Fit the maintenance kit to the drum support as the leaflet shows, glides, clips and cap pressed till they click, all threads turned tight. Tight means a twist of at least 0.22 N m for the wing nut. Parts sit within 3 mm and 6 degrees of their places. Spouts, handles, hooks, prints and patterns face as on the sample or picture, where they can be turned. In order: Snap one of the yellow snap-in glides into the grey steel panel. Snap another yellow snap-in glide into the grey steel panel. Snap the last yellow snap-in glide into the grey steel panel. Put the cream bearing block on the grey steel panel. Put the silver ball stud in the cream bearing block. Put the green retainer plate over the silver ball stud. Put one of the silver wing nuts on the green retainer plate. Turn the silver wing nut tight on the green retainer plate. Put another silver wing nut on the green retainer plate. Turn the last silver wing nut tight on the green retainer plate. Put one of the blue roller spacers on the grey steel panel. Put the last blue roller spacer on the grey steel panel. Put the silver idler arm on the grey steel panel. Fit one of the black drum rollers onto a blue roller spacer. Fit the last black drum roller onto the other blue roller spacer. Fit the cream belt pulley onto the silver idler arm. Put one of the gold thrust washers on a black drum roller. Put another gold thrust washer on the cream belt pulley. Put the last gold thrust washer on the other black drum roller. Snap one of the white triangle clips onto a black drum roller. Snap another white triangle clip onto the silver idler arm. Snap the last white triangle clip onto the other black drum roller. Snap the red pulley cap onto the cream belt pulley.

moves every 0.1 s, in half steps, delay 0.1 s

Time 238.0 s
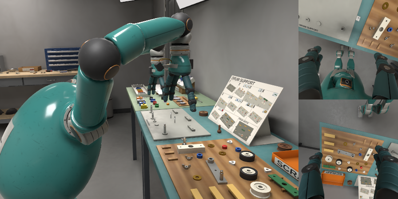C514 R522547433500600500459500591126t500425646i512574647m488574647e472509382 L508561519500600499542499409126t500575645i512426647m488426647e460516576

hold
R500494500e494492503 L500494500
R498480498e484470505 L498478500500500498500e506498501
R496462498502500498500e477448508 L498460498e506490501
R496448498e473434510 L498448498502500498500e504476496
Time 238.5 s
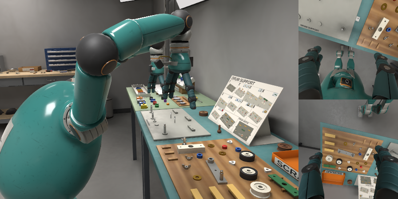C514 R522544433501600500459500591126t500425646i512574647m488574647e470507383 L507558519501600499542499409126t500575645i512426647m488426647e460516576

R496440498500500498500e473428514 L496438498e497466490
R498444498500500498500e475430514 L498442498e493462489
R498452498e479436510 L498452500500500498500e489460491
R498460500e481440508 L498460500e487462491
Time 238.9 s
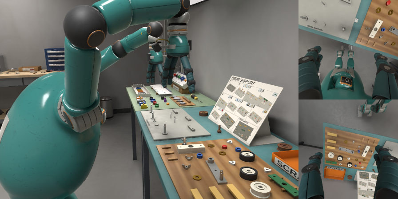C514 R521532432502600501459500591126t500425646i512574647m488574647e464492386 L507545518502600500542499409126t500575645i512426647m488426647e460509574

R498460500e481438510 L498460500e485462487
R500460500e477434514 L500460500e483462483
R502462500e480436520 L502464500500500502500e482466479
R506474501e490446519 L504476502e482474477
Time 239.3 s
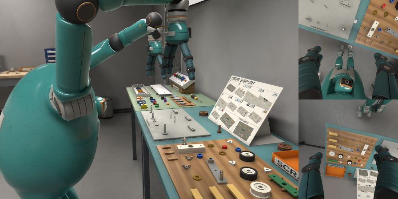C514 R521522432502600501459500591126t500425646i512574647m488574647e460478388 L507536518503600500542499409126t500575645i512426647m488426647e456501571

R508492503498500502500e503462514 L506496503498500504500e484488479
R510506503498500504500 L508510503e495504490
L506512503498500502500
R504506502
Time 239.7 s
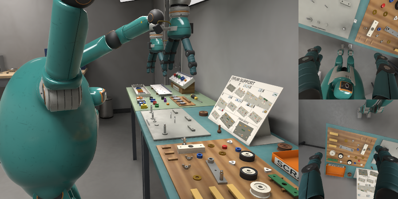C514 R522521433500600500458500591126t500425646i512574647m488574647e460470392 L508535519500600499542499409126t500575645i512426647m488426647e453497567

hold
hold
R497508494500496500500t500506500i500494500m500494500 L476496520502496500500e476482526
R501520490500490500500t500512500i500488500m500488500e510518475 L456498546502490500500e457478556
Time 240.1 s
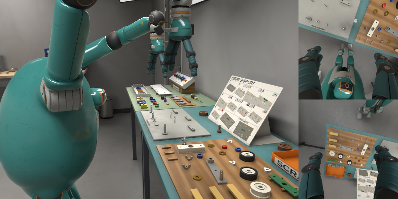C514 R522521433500600500458500591126t500425646i512574647m488574647e461470392 L507536519500600499542499409126t500575645i512426647m488426647e454498568

R503530488500484500500e519530460 L442498567500488500500e444486577
R505538484500480500500t500510499i500490499m500490499e526540456 L432500576500486500500
R506544479500478500500t500507500i500489500m500489500e526544456 L428498578500486500500
R506550475500474502500t500506500i500489500m500489500 L428498578500486500500
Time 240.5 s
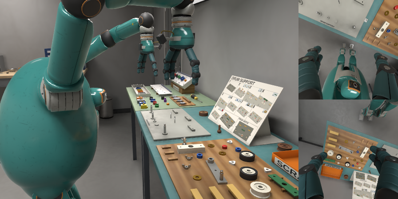C514 R524529430500600500447500585104t500439646i512560647m488560647e464476385 L494536534500600499551499414126t500575645i512426647m488426647e443495582

R506552475500472502500t500505500i500488500m500488500 L428500578500486500500
R508554475500472500500t500506500i500489500m500489500 L428500578502486500500
R508554475500472500500t500507500i500489500m500489500 L428500578502486502500
R508554473500472502500t500508500i500488500m500488500 L426500579500486502500
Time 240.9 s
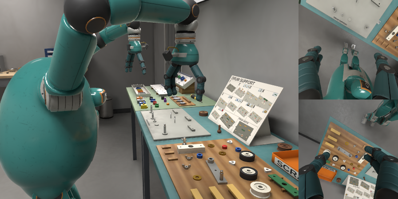C514 R525540424499600499431500572084t500445646i512546647m488546647e468484378 L479536551501600500559499419126t500575645i512426647m488426647e426497598

R508554473502472502500t500509500i500488500m500488500 L428500578500486502500e403506544
R508556475502472500500t500509500i500488500m500488500 L428498578500486502500
R508556475500472500500t500509500i500488500m500488500 L428498576502486502500
R508556475500472502500t500509500i500489500m500489500 L428502576502486500500
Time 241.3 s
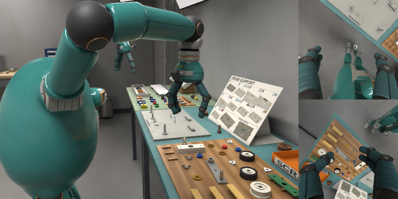C514 R527552419498600500417498556061t500455646i512533647m488533647e471492371 L464536568500600499568499426126t500575645i512426647m488426647e406498608

R508554475500472502500t500511500i500495500m500495500e510544475 L428500578502486500500
R508554475500472500500t500512500i500496500m500496500 L429500580500486502500
R508554473500472500500t500512500 L428500578500486502500
R508556473500472502500t500505499i500494499m500494499 L426500579502486502500
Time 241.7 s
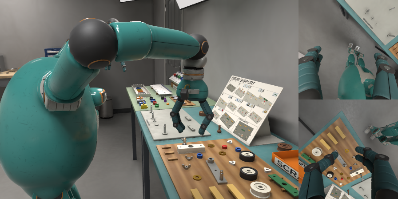C514 R529564413497600500407497538040t500468646i512525647m488525647e473501367 L449536585500600500575499434126t500575645i512426647m488426647e385502612

R508556475500472502500t500516495i500486496m500486496 L428500578502486500500
R508554477502472500500t500505499i500497499m500497499 L428500576500486500500
R508556475502472500500t500501501i500504501m500504501 L428500576500484502500
R508556475502472500500 L428500576502484502500
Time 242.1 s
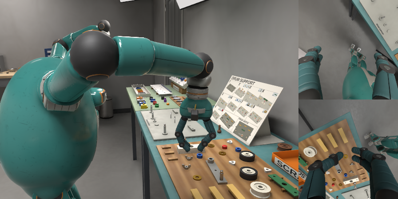C514 R530577408495600500402495517021t500479644i512517645m488517645e473507364 L433536603501600500581499442126t500575645i512426647m488426647e365505610

R508556475500472500500 L428500578502486502500
R508556479500472502500 L428500578500486500500
R507554483500474502500 L430500576500486500500
R505552488502476500500 L436500570502488500500
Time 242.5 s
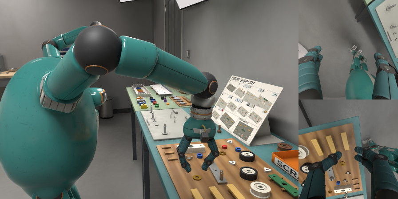C514 R532589403494600499400494496032t500475646i512524647m488524647e475504367 L418536620501600500587499451126t500575645i512426647m488426647e352506605

R505548490502480500500 L450500554502490502500e477508490
R503542492500486500500 L465498537500492502500
R502534498500492500500 L484500519
R500528500 L495502506
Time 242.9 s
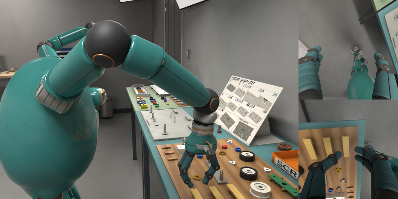C514 R532599401494600499402494483032t500475646i512524647m488524647e479501372 L409536631500600500590500457126t500575645i512426647m488426647e346508602

R500522500 L500500500502500500500
R500516500
hold
hold
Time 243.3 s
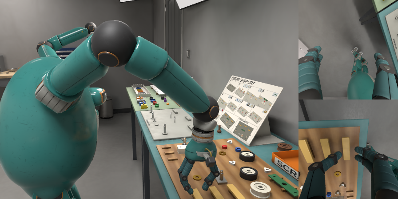C514 R532603401494600499402494483032t500475646i512524647m488524647e481501374 L408537631500600501590500457126t500575645i512426647m488426647e345508602

hold
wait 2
R504516502498500500500
R506532503496500498500
R504534504
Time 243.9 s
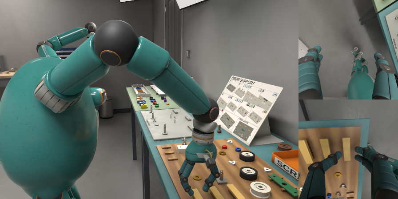C514 R533605401494600498402494483032t500475646i512524647m488524647e482501376 L408536631500600501590500457126t500575645i512426647m488426647e345508602

R502528502
R502522500
R500516500
hold
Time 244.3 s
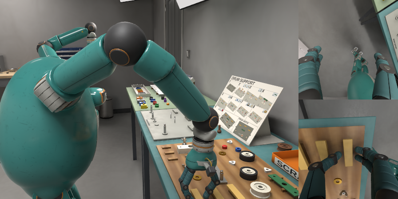C514 R533611401494600497402494483032t500475646i512524647m488524647e487502380 L408537631500600501590500457126t500575645i512426647m488426647e345508602

R500502500
hold
Rt500506500i500491500m500491500
Ri500489500m500489500
Ri500494500m500494500
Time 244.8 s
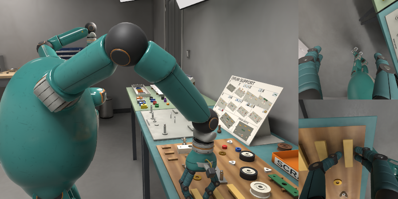C514 R533612401495600497402494483026t500478646i512521647m488521647e487502381 L408537631500600501590500457126t500575645i512426647m488426647e345508602

Rt500506500i500495500m500495500
Rt500508497i500494497m500494497
Rt500522490i500482493m500482493
Rt500532481i500473487m500473487
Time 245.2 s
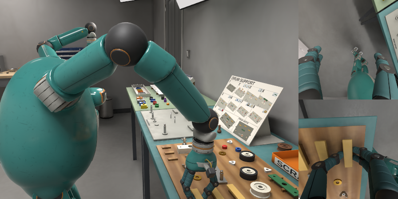C514 R533612402495600497402494483018t500481646i512516647m488516647e487502381 L408537631500600501590500457126t500575645i512426647m488426647e345508602

Rt500530483i500475488m500475488
Rt500529484
Rt500528485
Ri500475488
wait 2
R500486500
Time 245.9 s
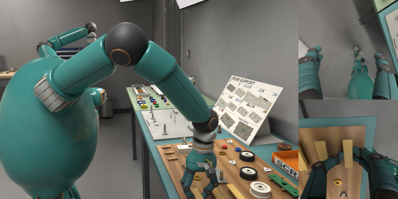C514 R533612401495600497402494483016t500483645i512516647m488515646e487502381 L409537631500600501590500457126t500575645i512426647m488426647e345508602

R500470500
R500450500
R500432500e469494463
R500420500e464500457
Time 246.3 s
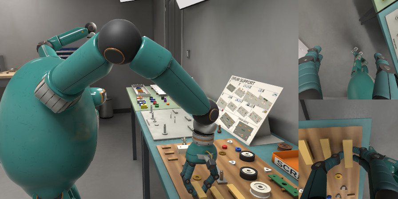C514 R533604401495600498402494483016t500483645i512516647m488515646e484500378 L409537631500600501590500457126t500575645i512426647m488426647e345508602

R498424500e469506463
R500452500e482504479
R500486500
hold
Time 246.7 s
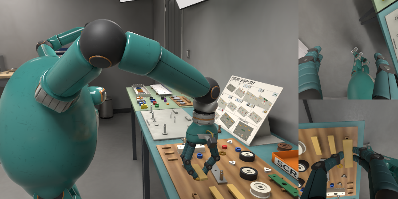C514 R533591401495600498402494483016t500483645i512516647m488515646e477501370 L408536631500600501590500457126t500575645i512426647m488426647e345507602

hold
hold
B502503501
B506507502
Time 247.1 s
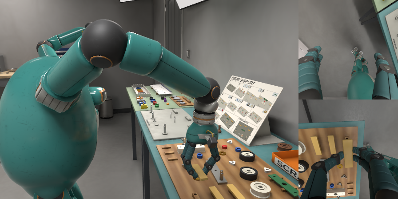C514 R533591402495600498402494483016t500483645i512516647m488515646e477501370 L408536631500600501590500457126t500575645i512426647m488426647e345507602

B510512503
B514517503
B517522504
B520526506
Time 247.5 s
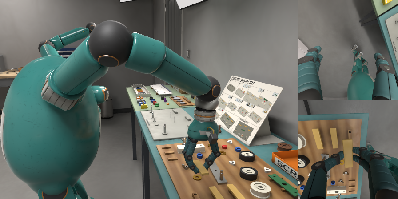C514 R536591410495600498402494482016t500483645i512516647m488515646e480501377 L409536638500600501591500458126t500575645i512426647m488426647e346507607

R498498502 B523529507
B526532508
B528535508
L500500502 B529536508
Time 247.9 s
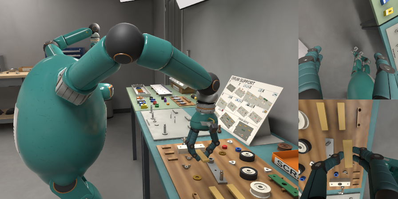C514 R541591429495600497402494480016t500483645i512516647m488515646e485501393 L409536654500600501592500460126t500575645i512426647m488426647e347507621

B529537508
B529537508
R500500498 B529538509
B529537509
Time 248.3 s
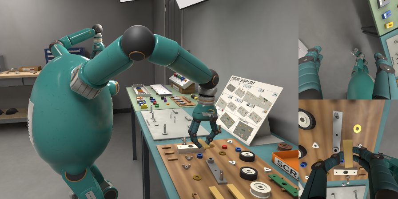C514 R547591452495600497403494478016t500483645i512516647m488515646e492501415 L410536674500600501593500462126t500575645i512426647m488426647e348507640

B528534508
B525531507
B522528506
B519525505
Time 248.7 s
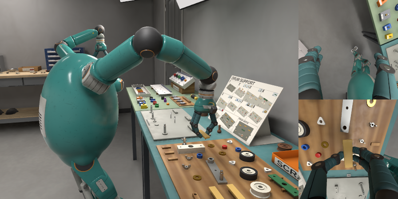C514 R552591474495600497403494475016t500483645i512516647m488515646e498501436 L410537693500600501594500465126t500575645i512426647m488426647e349507657

B516521505
B513516504
B509511503
B505506501
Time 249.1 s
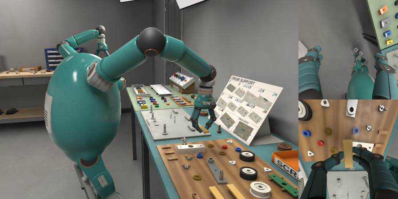C514 R554591486495600497404494474016t500483645i512516647m488515646e501501449 L409537703500600501594500466126t500575645i512426647m488426647e349507668

hold
hold
hold
hold
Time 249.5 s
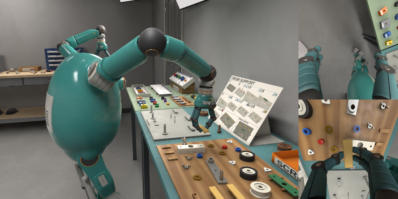C514 R555591487495600497404494474016t500483645i512516647m488515646e502501451 L409536704500600501594500466126t500575645i512426647m488426647e349507669

hold
hold
hold
R497500532
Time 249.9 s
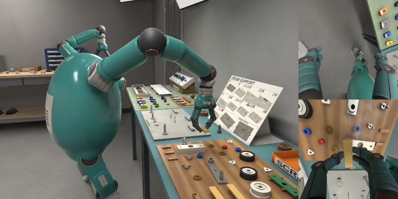C514 R555591487495600497404494474016t500483645i512516647m488515646e502501451 L409536704500600501594500466126t500575645i512426647m488426647e349507669

R492500569500502500500
R487498602
R486498618500502500500
R485500626502502500500e534480587
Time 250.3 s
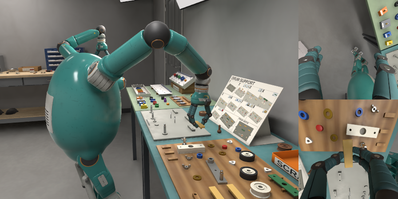C514 R553591504495600497403494475016t500483645i512516647m488515646e506495461 L409536704500600501594500466126t500575645i512426647m488426647e349507669

R485500628502502500500e533498575
R485500624502504500500e532508573
R486500616e528512570
R486500600e530532548
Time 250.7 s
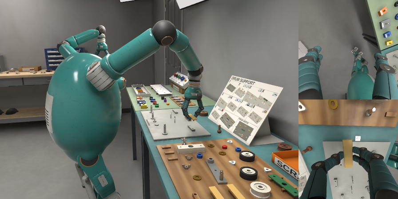C514 R550591530495600497403494477016t500483645i512516647m488515646e513493480 L409536704500600501594500466126t500575645i512426647m488426647e349507669

R489498585e532554519
R491500563e530562503
R497498534502502500500e518540498
hold
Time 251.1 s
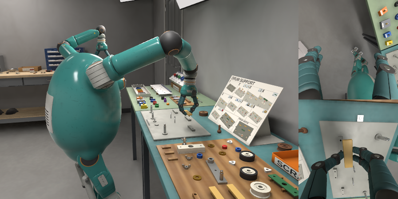C514 R548591547495600497403494477016t500483645i512516647m488515646e520502487 L409536704500600501594500466126t500575645i512426647m488426647e349507669

hold
hold
hold
hold
R500496500
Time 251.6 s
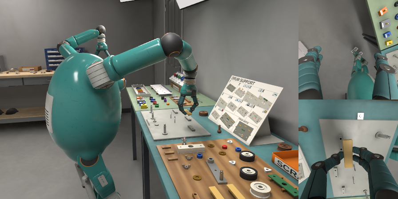C514 R548591547495600498403495478016t500483645i512516647m488515646e521504486 L409536704500600501594500466126t500575645i512426647m488426647e349507669

R500490498
R501482494
R501472490500502500500
R499464486e487478487
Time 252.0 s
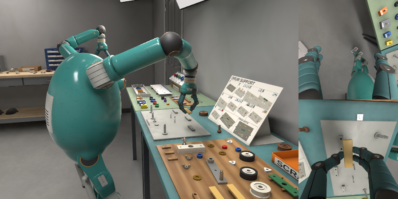C514 R548588547495600498403495478016t500483645i512516647m488515646e520503485 L409536704500600501594500466126t500575645i512426647m488426647e349507669

R497456484500502500500e483472485
R496450482500504500500e481470484
R494448478498504502500e480472480
R492442475498504500500e478470476
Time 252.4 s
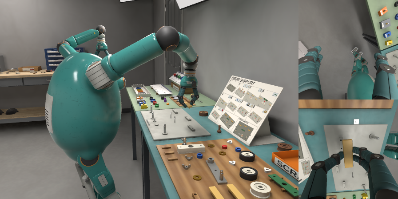C514 R547578543495600498402495480016t500483645i512516647m488515646e517498482 L409536704500600501594500466126t500575645i512426647m488426647e349507669

R488438473498504500500e476470476
R483434471498506500500e471470470
R481434469498506500500e469472469
R477436466498506500500e467472469
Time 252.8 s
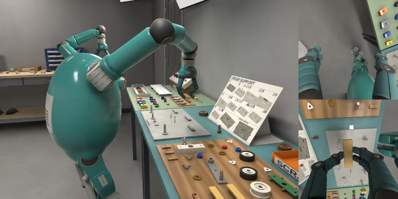C514 R544565537495600497401495484016t500483645i512516647m488515646e511492476 L409536704500600501594500466126t500575645i512426647m488426647e349507669

R473436466498506502500e467474467
R469440467498506502500e463480469
R465444465498506500500e465484465
R463446465498506500500e467490463
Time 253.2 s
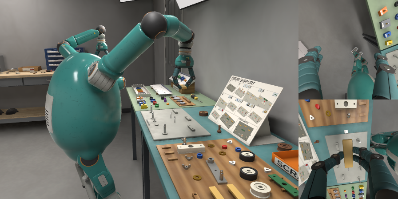C514 R538551529494600497401494488016t500483645i512516647m488515646e504487469 L409536704500600501594500466126t500575645i512426647m488426647e349507669

R461454465e469494465
R459454467498502500500e467494465
R457460468e469496469
R457466470e473502470
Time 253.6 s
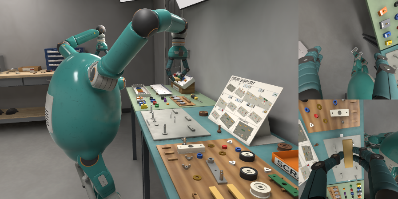C514 R529541522495600496401494491016t500483645i512516647m488515646e496485460 L409536704500600501594500466126t500575645i512426647m488426647e349507669

R455468472498500502500e477506470
R458474474496498502500e482508473
R460476475e482508475
R462482477498496500500e484510477
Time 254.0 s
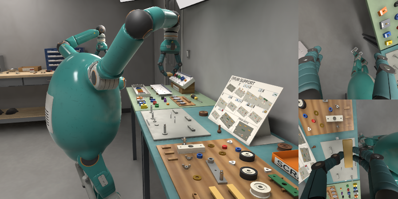C514 R520535516494600495401494490016t500483645i512516647m488515646e491486453 L409536704500600501594500466126t500575645i512426647m488426647e349507669

R462484479498496500500e486514475
R464486481498496502500e490512481
R468490483498494502500e495514484
R473492486498494500500e493512485
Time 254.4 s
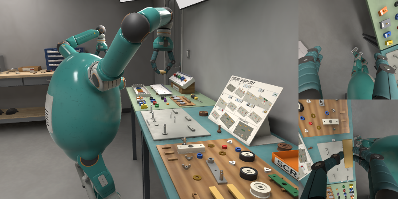C514 R512531512494600494401493488016t500483645i512516647m488515646e489490448 L409536704500600501594500466126t500575645i512426647m488426647e349507670

R477494488498494500500t500527486i500474487m500474487e497512488
R481492490e499512488
R483494489500496500500e499510490
R487498491e499508494
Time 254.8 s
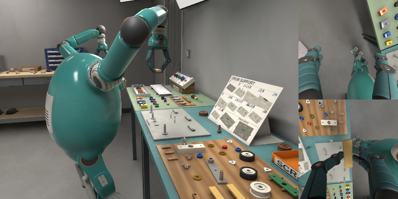C514 R507530509494600493402493484016t500483645i512515646m488515646e488492445 L409536704500600501594500466126t500575645i512426647m488426647e349507669

R492500495500496502500t500529485i500474487m500474487
R494500499
R496498498
hold
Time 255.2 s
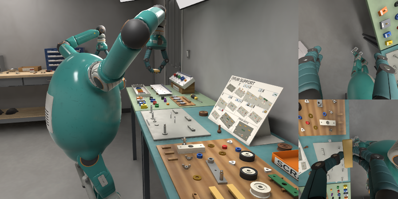C514 R505530508494600493402493482016t500483645i512515646m488515646e488494444 L409536704500600501594500466126t500575645i512426647m488426647e349507669

hold
hold
R515528489
R531552481e575604489
R533554481e562596495
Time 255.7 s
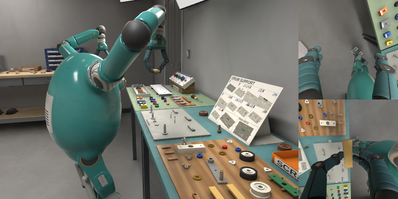C514 R506532507494600493402493482016t500483645i512515646m488515646e491498443 L409536704500600501594500466126t500575645i512426647m488426647e349507669

R525540484e519554490
R515532487500500498500e499532488
R513530489e497528486
R517532488e501530490
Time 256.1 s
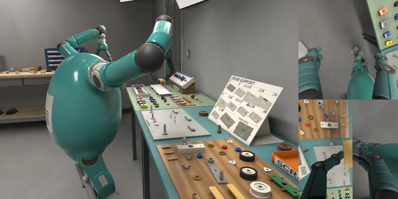C514 R512541503494600493402493482016t500483645i512515646m488515646e499514441 L409536704500600501594500466126t500575645i512426647m488426647e349507669

R521532486e499530490
R532554479502500500500e495550484
R546582472e494574480
R557596485
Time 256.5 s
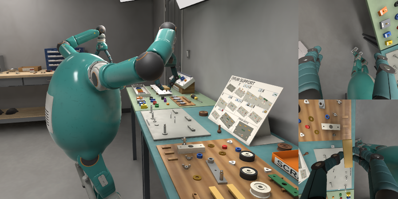C514 R517550500494600494402493482016t500483645i512515646m488515646e499522439 L409537704500600501594500466126t500575645i512426647m488426647e349507669

R563592513502500500500
R551568530
R531538533502500498500e511454515
R519518534e518464519
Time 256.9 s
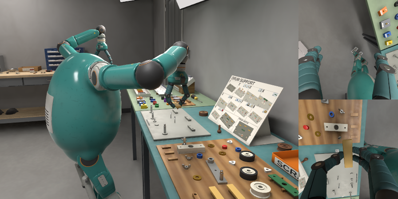C514 R529569501493600495402492482016t500483645i512515646m488515646e499525438 L409536704500600501594500466126t500575645i512426647m488426647e349507669

R517514533e526482522
R519514533e534520521 Le500498500
R519514533502502500500
R524522544
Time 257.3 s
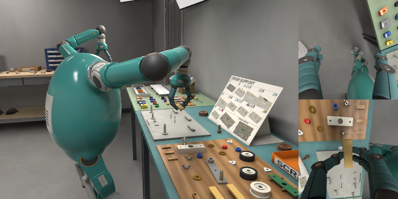C514 R533572508494600496402494482016t500483645i512515646m488515646e505522443 L409536704500600501594500466126t500575645i512426647m488426647e349507669

R536534573502500500500e567570560
R547542598502500498500e575552584
R551544604502500498500e568546592
R551546604e558548595
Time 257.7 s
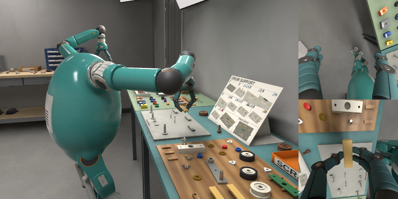C514 R540579522494600497402494482016t500483645i512515646m488515646e518535455 L409536704500600501594500466126t500575645i512426647m488426647e349507669

R549550600504500500500e546542592
R542562587
R531580562504502498500
R519582534
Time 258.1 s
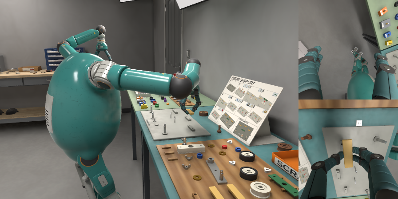C514 R550590543494600498402494482016t500483645i512515646m488515646e529545475 L409536704500600501594500466126t500575645i512426647m488426647e349507669

R507566513
R500542502
R500518498
hold
